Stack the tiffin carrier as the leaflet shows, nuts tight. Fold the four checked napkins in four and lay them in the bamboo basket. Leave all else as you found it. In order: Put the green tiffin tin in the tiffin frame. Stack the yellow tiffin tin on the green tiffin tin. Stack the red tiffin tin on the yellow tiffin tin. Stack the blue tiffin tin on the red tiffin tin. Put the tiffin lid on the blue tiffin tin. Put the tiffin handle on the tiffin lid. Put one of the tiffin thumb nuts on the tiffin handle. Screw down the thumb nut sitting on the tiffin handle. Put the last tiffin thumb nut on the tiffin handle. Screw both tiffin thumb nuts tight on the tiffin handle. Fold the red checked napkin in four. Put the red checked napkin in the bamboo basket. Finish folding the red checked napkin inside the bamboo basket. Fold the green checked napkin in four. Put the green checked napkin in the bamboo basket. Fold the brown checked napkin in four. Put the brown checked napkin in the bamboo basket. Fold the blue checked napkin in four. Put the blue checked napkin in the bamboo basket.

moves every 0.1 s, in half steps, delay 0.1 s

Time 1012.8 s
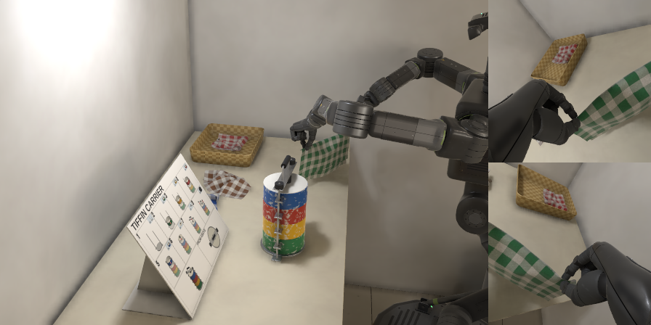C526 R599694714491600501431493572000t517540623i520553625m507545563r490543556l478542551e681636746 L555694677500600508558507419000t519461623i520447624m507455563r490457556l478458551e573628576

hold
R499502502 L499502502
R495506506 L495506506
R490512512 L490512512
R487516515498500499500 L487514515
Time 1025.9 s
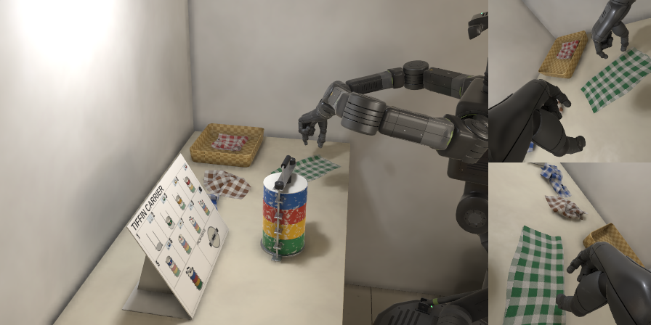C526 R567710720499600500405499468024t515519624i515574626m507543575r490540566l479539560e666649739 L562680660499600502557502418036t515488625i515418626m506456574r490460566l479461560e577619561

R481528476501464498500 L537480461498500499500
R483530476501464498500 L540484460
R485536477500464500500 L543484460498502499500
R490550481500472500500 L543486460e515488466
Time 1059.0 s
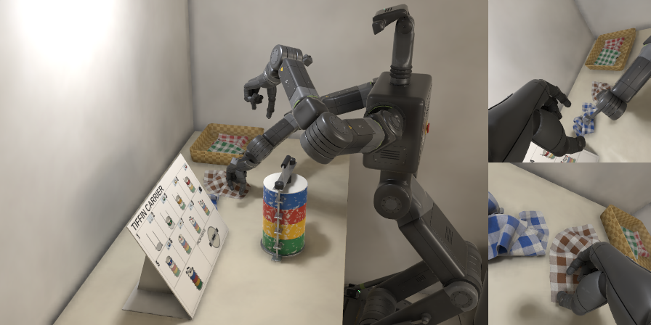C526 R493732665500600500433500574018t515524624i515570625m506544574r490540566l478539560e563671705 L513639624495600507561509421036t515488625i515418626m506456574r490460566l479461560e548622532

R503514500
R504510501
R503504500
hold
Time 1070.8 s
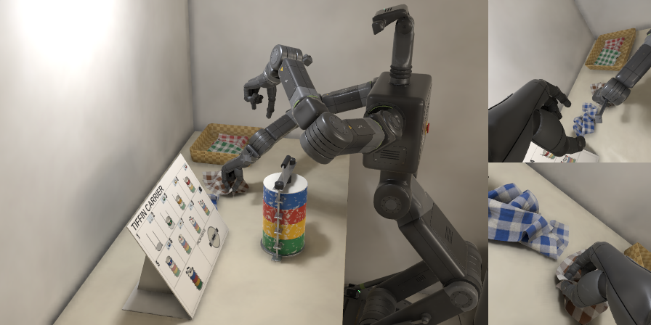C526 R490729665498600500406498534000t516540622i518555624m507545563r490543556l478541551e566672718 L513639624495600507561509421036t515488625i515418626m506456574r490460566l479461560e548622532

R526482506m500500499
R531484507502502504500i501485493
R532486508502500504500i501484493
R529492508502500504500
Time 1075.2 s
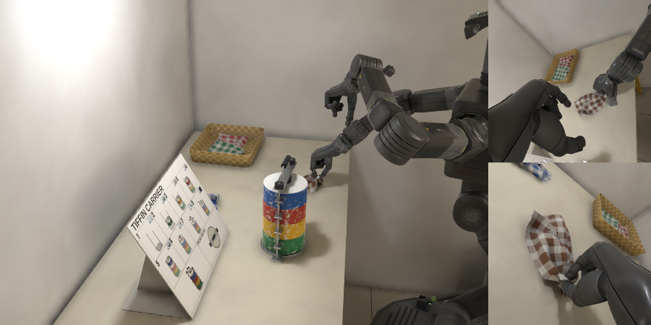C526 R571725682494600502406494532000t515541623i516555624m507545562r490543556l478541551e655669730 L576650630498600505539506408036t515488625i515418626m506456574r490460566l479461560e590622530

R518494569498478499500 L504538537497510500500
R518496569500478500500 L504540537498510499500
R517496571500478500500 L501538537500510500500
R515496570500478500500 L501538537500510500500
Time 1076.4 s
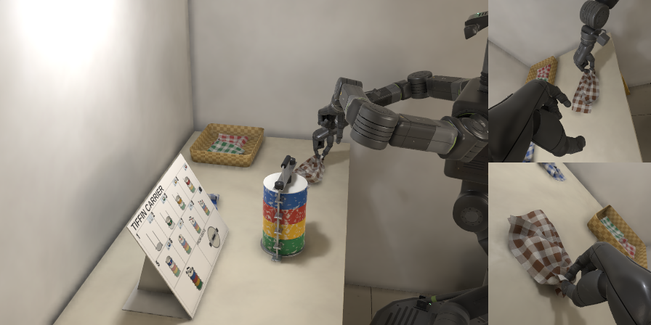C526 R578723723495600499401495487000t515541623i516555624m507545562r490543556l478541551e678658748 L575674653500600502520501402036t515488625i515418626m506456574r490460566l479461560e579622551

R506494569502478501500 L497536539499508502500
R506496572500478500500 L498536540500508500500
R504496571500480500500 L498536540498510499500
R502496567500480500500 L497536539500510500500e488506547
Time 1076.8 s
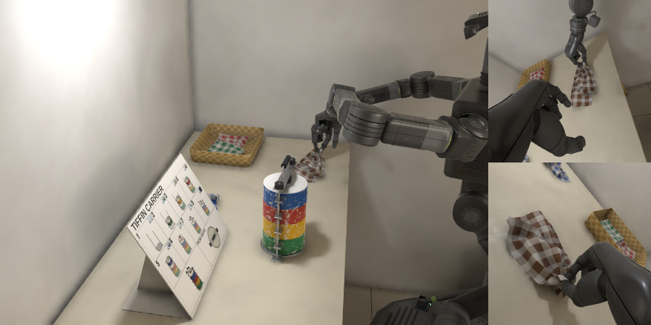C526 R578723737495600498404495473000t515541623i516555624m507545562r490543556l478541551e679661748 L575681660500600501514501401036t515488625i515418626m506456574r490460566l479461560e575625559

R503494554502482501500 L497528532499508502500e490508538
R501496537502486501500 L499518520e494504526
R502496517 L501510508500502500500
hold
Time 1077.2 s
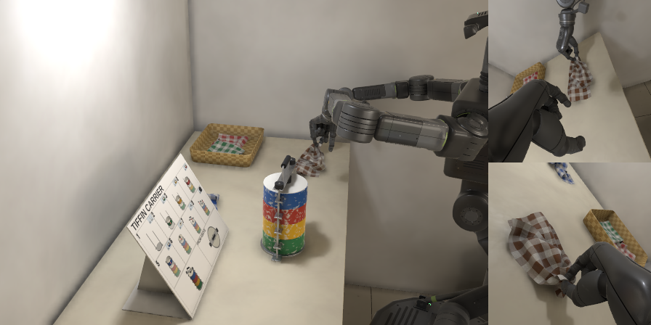C526 R578722747495600498407494463000t515541623i516555624m507545562r490543556l478541551e677662747 L574687666500600500509500400036t515488625i515418626m506456574r490460566l479461560e574625565

R503496500
L501496498
hold
hold
hold
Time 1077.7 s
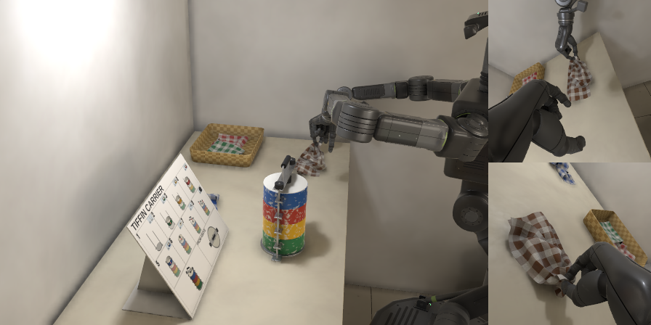C526 R578722748495600498407494463000t515541623i516555624m507545562r490543556l478541551e677662747 L574687666500600500509500400036t515488625i515418626m506456574r490460566l479461560e574626565

R500498497
hold
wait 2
Re495496493 L507508511504498501500t500495500i500505500e500498510
L511520522510496500500t500489500i500511500e496504515
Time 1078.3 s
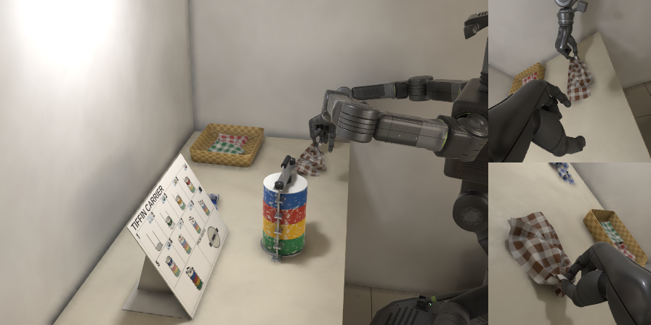C526 R578722747495600498407494463000t515541623i516555624m507545562r490543556l478541551e677662746 L574687667500600500509500400036t515488625i515418626m506456574r490460566l479461560e574625565

L515534535516494503500t500488500i500512500
R501502498 L516546544520492504500t500490500i500507500
L518546551522490505500t500497499i500504499m500500499r500500499l500500499
L516548550523490503500i500502500m499500500r499500500l501500500
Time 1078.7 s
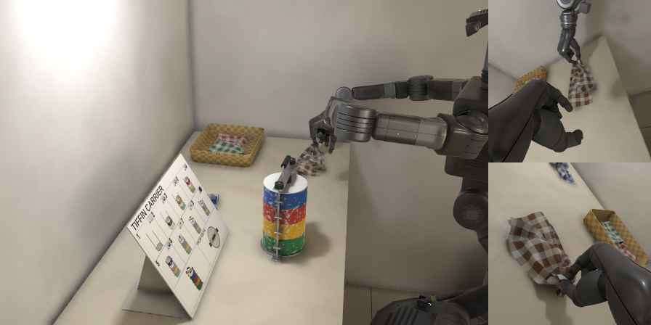C526 R578722748495600498407494463000t515541623i516555624m507545562r490543556l478541551e677662746 L576694675498599511514511402018t515476625i516430626m507456574r490460566l479461560e572630570

L516548550523490503500t500500499
L512548549523490503500t500495499i500505499m500500499r500500499l500500499
L509548549522490505500t500500501i500502500m500500501r500499500l500499500
L508550548522490505500t500501501l500499500
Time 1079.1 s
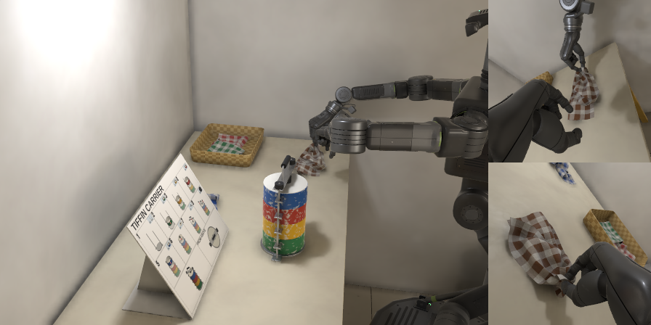C526 R578722748495600498407494463000t515541623i516555624m507545562r490543556l478541551e677662746 L579704685495597525520525405014t515474623i516433625m506456573r490460565l479461559e571646576

L506552549519492505500t500498500i500504499m500500499r500500499l501500500
L505552548519492505500t500499500i500501500m501500500r500500501l500501500
L502550548516492505500t500494499i500504499m500500499r500500499l500500499
L503550547516492505500t500500501i499497501m500500501r500500501l500500501
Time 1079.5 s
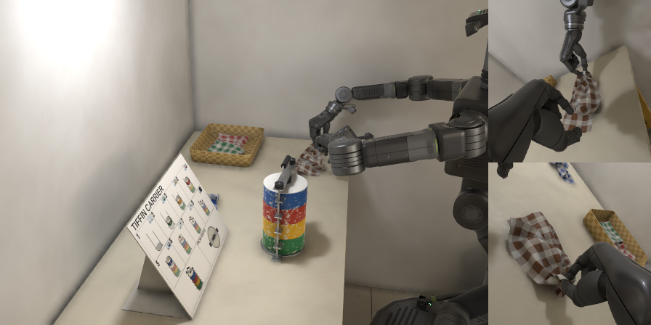C526 R578722748495600498407494463000t515541623i516555624m507545562r490543556l478541551e677662746 L579714695491593536524538410013t515474624i516435625m507457574r490460566l479461559e574664581

L502540538513494506500t500501500
L503528525510496503500
L500514513t500501500
L500504503
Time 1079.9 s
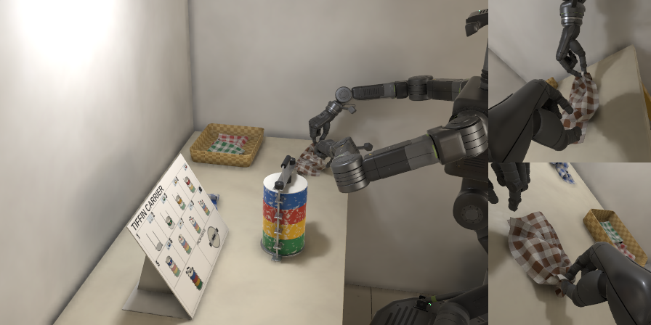C526 R578722748495600498407494463000t515541623i516555624m507545562r490543556l478541551e677662746 L579722703487589543526545415014t515474624i515433626m506456574r490460566l479461560e578675585

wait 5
L500498497
hold
hold
L499502502e498496506
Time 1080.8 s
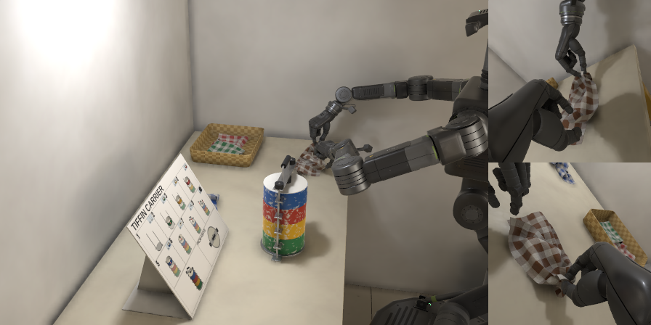C526 R578722748495600498407494463000t515541623i516555624m507545562r490543556l478541551e677662746 L579722703487589543526545415014t515474624i515433626m506456574r490460566l479461560e578675585

L498506506
L497512513
L496518515
L495522516
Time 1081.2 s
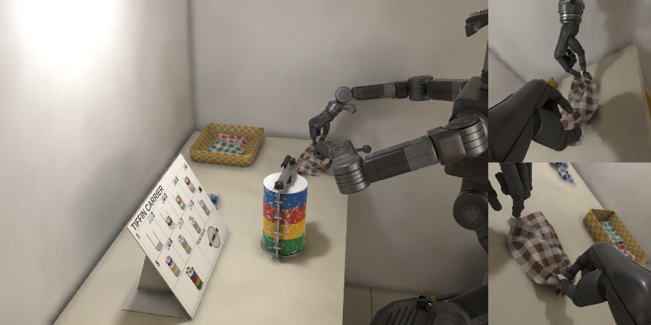C526 R578722748495600498407494463000t515541623i516555624m507545562r490543556l478541551e677662746 L579724705487589543526545415014t515474624i515433626m506456574r490460566l479461560e578676587

L495520516
L496520517
L495520516
L497516513
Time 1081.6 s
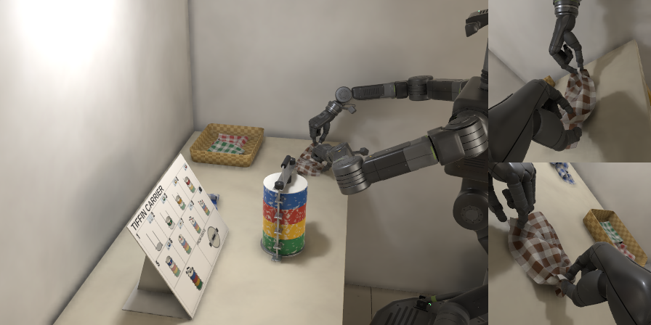C526 R578722748495600498407494463000t515541623i516555624m507545562r490543556l478541551e677662746 L577729709487589543526545415014t515474624i515433626m506456574r490460566l479461560e580679591

L496508507
L499502504
hold
hold
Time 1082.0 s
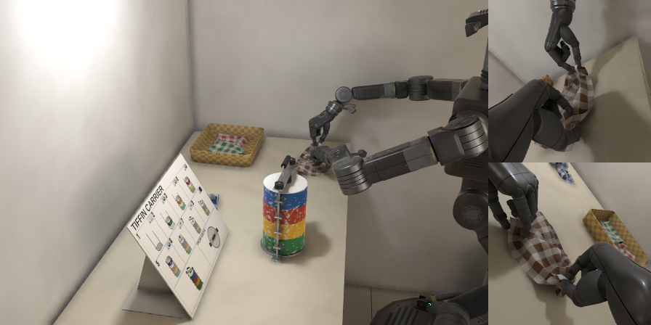C526 R578722748495600498407494463000t515541623i516555624m507545562r490543556l478541551e677662746 L577731711487589543526545415014t515474624i515433626m506456574r490460566l479461560e581680593

hold
Lt500495500i500506500
hold
Lt500495500i501506500
Lt500496500i501506500
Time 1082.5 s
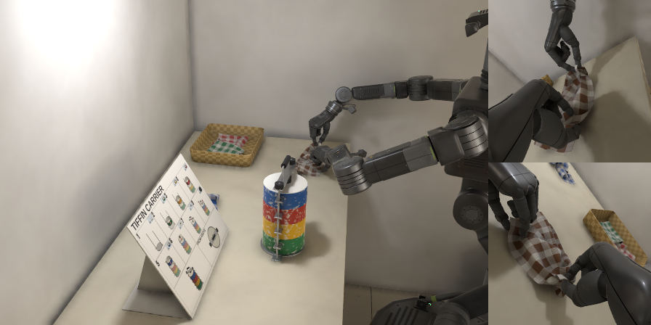C526 R578722748495600498407494463000t515541623i516555624m507545562r490543556l478541551e677662746 L577731711487589543526545415007t515469624i515438626m506456574r490460566l479461560e581680593

Lt500496500i501506500
Lt500496500i501506500
Lt500496500i501506500
Lt500495500i501506500
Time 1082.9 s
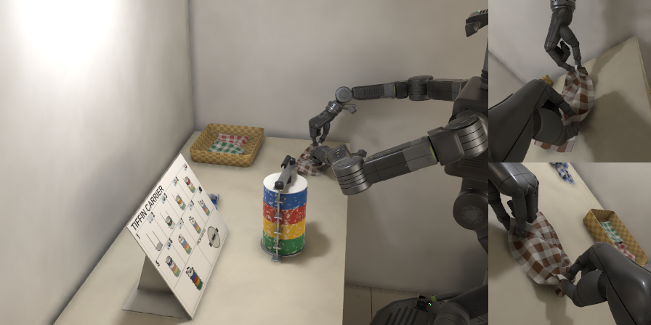C526 R578722748495600498407494463000t515541623i516555624m507545562r490543556l478541551e677662746 L577731711487589543526545415000t515465624i517445626m506456574r490460566l479461560e581680593

Li500505499
Lt500495500
Lt499495500i500504499
Lt500493500i501504499
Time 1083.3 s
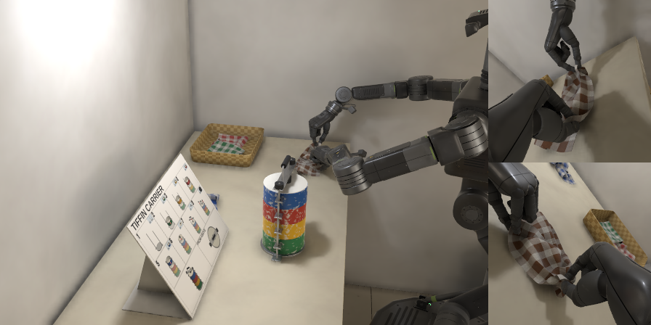C526 R578722748495600498407494463000t515541623i516555624m507545562r490543556l478541551e677662746 L577731711487589543526545415000t515463625i517449625m506456574r490460566l479461560e581680593

Lt500493498i501506498
Lt502485494i503515494m500500498r500500498l500500498
Lt502478490i504523490m500500497r500500497l501500497
Lt502476489i503524488m500500497
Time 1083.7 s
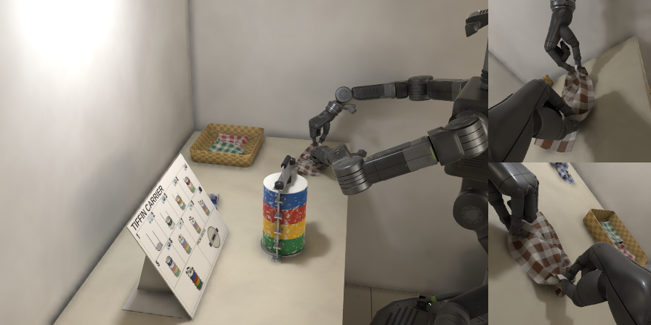C526 R578722748495600498407494463000t515541623i516555624m507545562r490543556l478541551e677662746 L577731711487589543526545415000t515461625i520450626m506456573r490460565l479461558e581680593

Lm500500497r500500497l501499497
Lm500500497r500500497
Lt506478491i503522489m500500497l500500498
Lm500500497r500500497l500500498
Lm500500497l500500498
Lm500500497r500499497l500499498
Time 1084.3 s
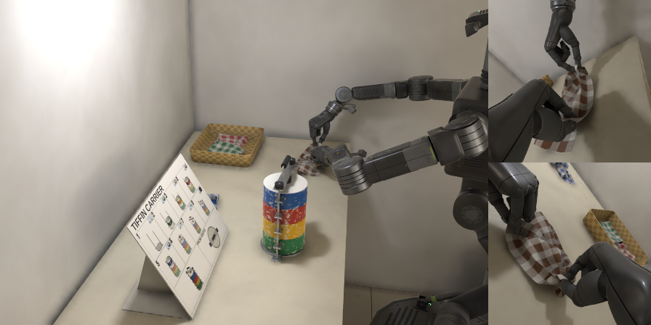C526 R578722748495600498407494463000t515541623i516555624m507545562r490543556l478541551e677662746 L577731711487589543526545415000t511459624i518451625m506456567r490460559l479460554e581680593

Lm500500497r500499497l500499498
Lm500500497l500499498
Lm500499498r500499498
Ll500499499
Lm500499499r499499499
R503494497 L501494496r499498499
R503486497 L501484493
R503478497 L502472491497500500500
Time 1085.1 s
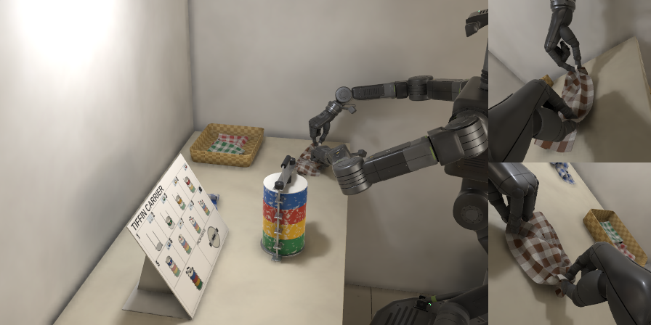C526 R578722748495600498407494463000t515541623i516555624m507545562r490543556l478541551e677662746 L577730710487589543526545415000t511459624i518452625m506455563r490457556l478458551e581679592

R503470497 L503462490496500499500
R504466498 L503456490496500499500
R504464498 L502456491494500498500e480450502
R502464494 L498456493494502498500e481444505
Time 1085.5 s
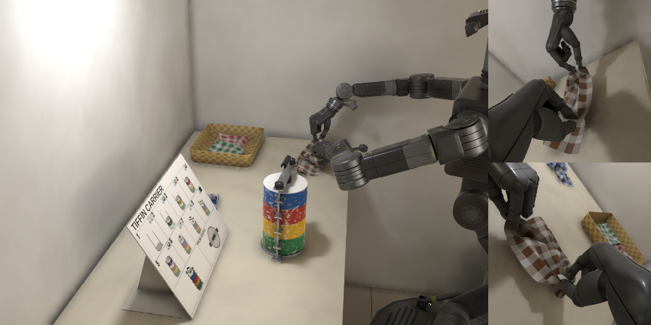C526 R579717748495600498407494463000t515541623i516555624m507545562r490543556l478541551e678659747 L577724709487590541526543414000t511459624i518452625m506455563r490457556l478458551e577672592

R502464494 L494456495494502498500e482444506
R502464494 L489456494494502498500e485446503
R502464494 L485456496494502498500e486444504
R502466494 L481456495496502499500e487444503
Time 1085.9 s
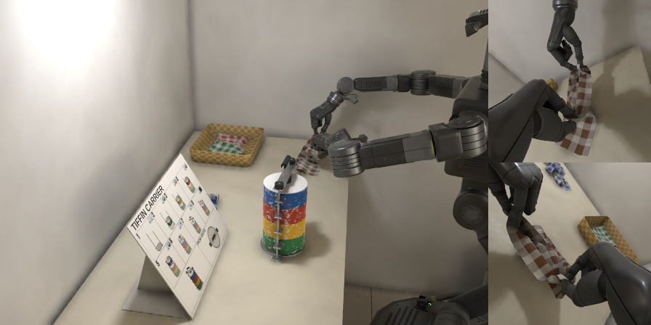C526 R579710747495600498407494463000t515541623i516555624m507545562r490543556l478541551e679656748 L576715708489592537526539412000t511459624i518452625m506455563r490457556l478458551e574661592

R504464493 L481456495496502499500
R502464491 L479456494494502498500
R502464491 L479456494494504498500
R502464491500502500500 L479458494493504499500
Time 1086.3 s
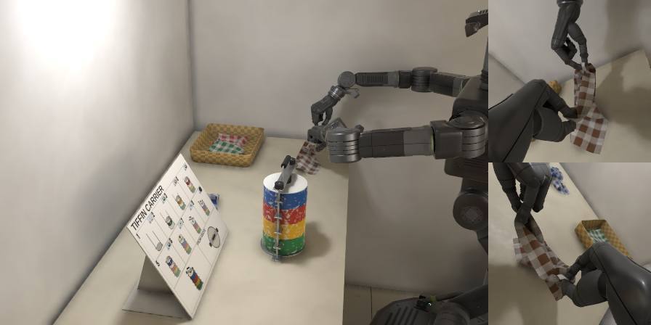C526 R579704746495600498407494463000t515541623i516555624m507545562r490543556l478541551e680653749 L572707707491593534525536410000t511459624i518452625m506455563r490457556l478458551e572650593

R504466493e500478503 L482458493493504499500
R504466493 L485456493494504498500
R504464493500502500500 L485456493496506499500
R503466490 L485458493496506499500
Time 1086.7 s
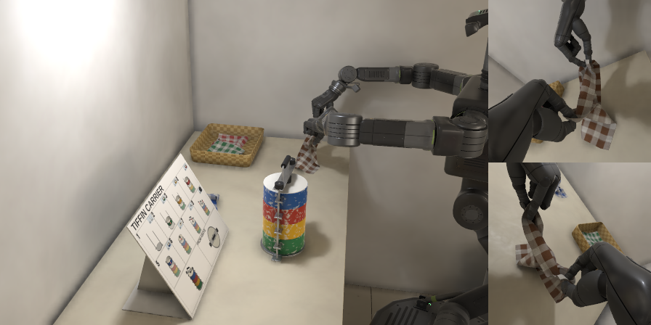C526 R580697745495600498407494464000t515541623i516555624m507545562r490543556l478541551e681649750 L568700706493595531523532408000t510459624i518452625m506455563r490457556l478458551e572638593

R502464491 L484458492493506499500
R502464491500502500500e497494500 L484458492493506499500e511436509
R503466490e502484501 L484458492496506499500e511448506
R503470490 L485462493496504499500
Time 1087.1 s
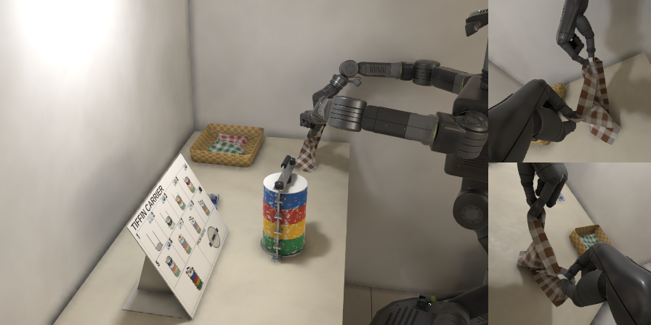C526 R580691744495600498406494465000t515541623i516555624m507545562r490543556l478541551e681647750 L565692705494596527519528406000t510459624i518452625m506455563r490457556l478458551e574627594

R504474493 L489470494496504499500
R502484494 L494480495
hold
hold
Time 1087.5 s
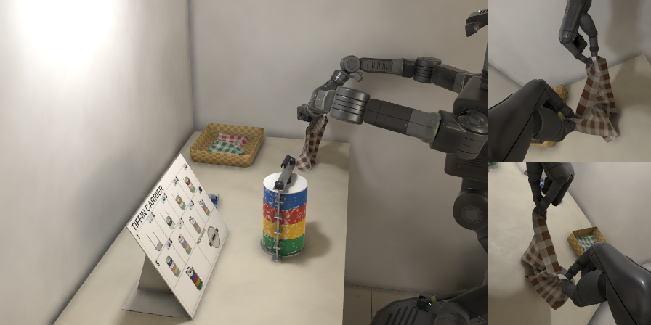C526 R580687743495600498406494465000t515541623i516555624m507545562r490543556l478541551e682645750 L563687704495597525517526405000t510459624i518452625m506455563r490457556l478458551e574625594

hold
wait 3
R501496496 L501498496
hold
hold
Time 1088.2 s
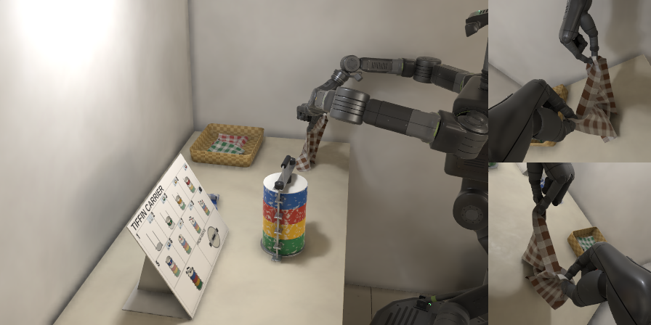C526 R580687742495600498406494465000t515541623i516555624m507545562r490543556l478541551e682645750 L562687704495597525517526405000t510459624i518452625m506455563r490457556l478458551e574625594

L503498497
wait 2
R501488496500506500500 L498488496500498500500
R502478494500510500500 L494478495498494499500
R501466493500514500500 L489466494498490499500
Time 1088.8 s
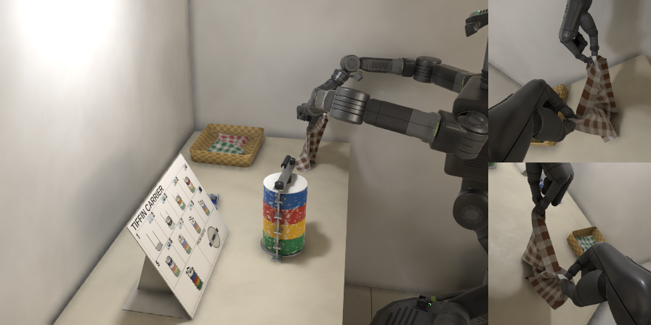C526 R580686742495600498405494468000t515541623i516555624m507545562r490543556l478541551e682644751 L562685704495597525519525405000t510459624i518452625m506455563r490457556l478458551e574624593

R501458493503516500500 L488458493496488499500e508470499
R499454492501518498500 L488454493496488499500e510466503
R500454490500520500500 L487454494496488499500
R499454492500520500500 L487456494496486499500
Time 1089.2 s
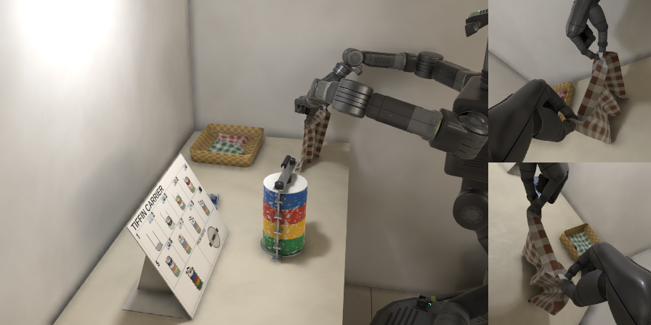C526 R580678741495600499402495480000t515541623i516555624m507545562r490543556l478541551e683639751 L559677703494597522526523406000t510459624i518452625m506455563r490457556l478458551e576618594

R499452492500518500500 L487454494496486499500
R499454492500518500500 L488454493496488499500
R498454490500518500500 L488454493497488500500
R498454490501518498500e492466494 L487454494497488500500
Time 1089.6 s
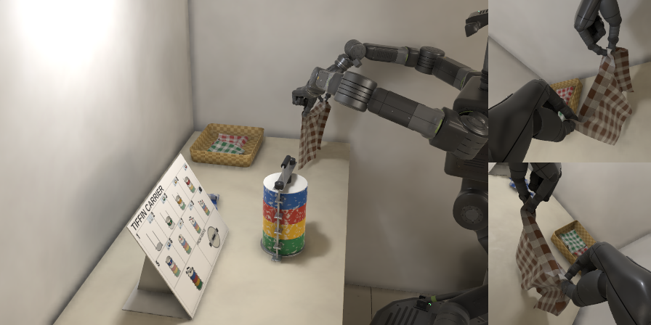C526 R579669739495600499400494492000t515541623i517555624m507545562r490543556l478541551e682634750 L557669702493598519535520408000t510459624i518452625m506455563r490457556l478458551e578614594

R496454492501518498500 L487452494497488500500
R496454492502518501500 L488454493496488499500
R498456493502516501500 L488454493497488500500e512476505
R499464494500512500500 L491464492497492500500e509482505
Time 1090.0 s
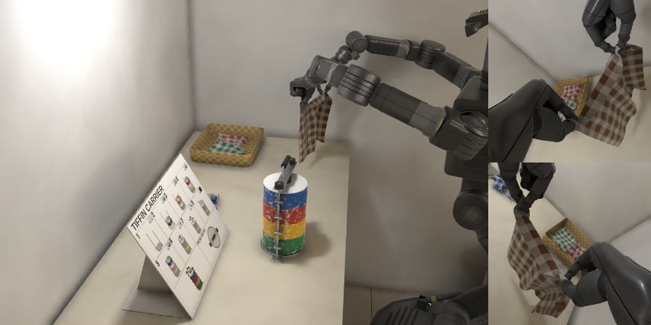C526 R578660738494600500400494504000t515541623i517555624m507545562r490543556l478541551e681628749 L554660702492598516542518411000t510459624i518452625m506455563r490457556l478458551e580609594

R499472494500510500500 L492472494498494499500e507486504
hold
L498494496500498500500
hold
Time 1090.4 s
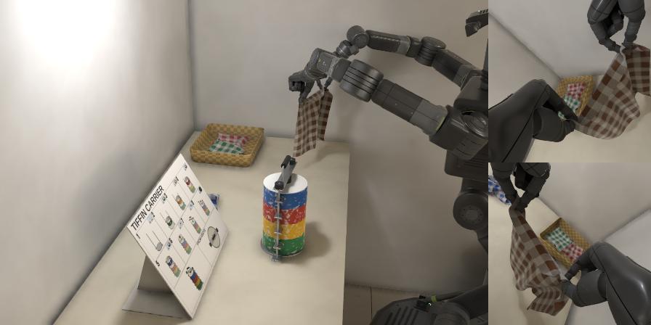C526 R578657738494600500401494509000t515541623i517555624m507545562r490543556l478541551e681626748 L553657701493599515545517412000t509459624i518452625m506455563r490457556l478458551e581607595

hold
hold
hold
hold
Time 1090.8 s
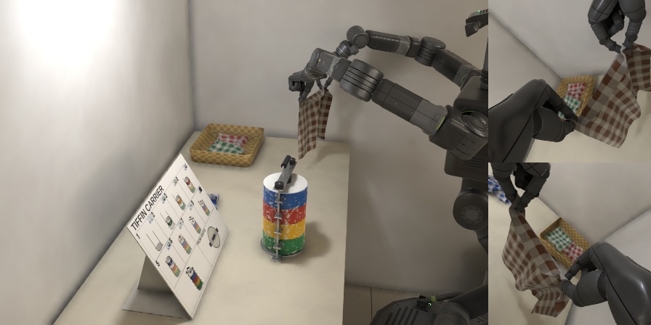C526 R578657738494600500401494509000t515541623i517555624m507545562r490543556l478541551e681626748 L553657701493599515545517412000t509459624i518452625m506455563r490457556l478458551e581607595

hold
hold
hold
hold
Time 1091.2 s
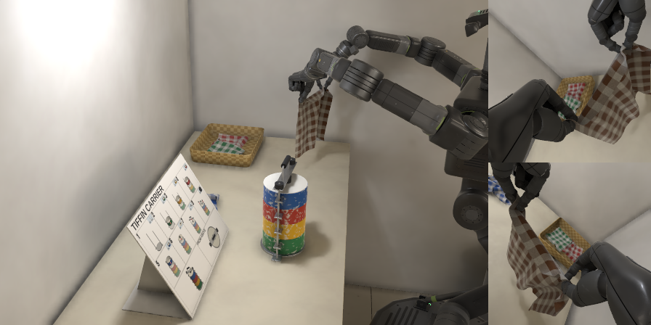C526 R578657738494600500401494509000t515541623i517555624m507545562r490543556l478541551e681626748 L553657701493599515545517412000t509459624i518452625m506455563r490457556l478458551e581607595

hold
hold
hold
hold
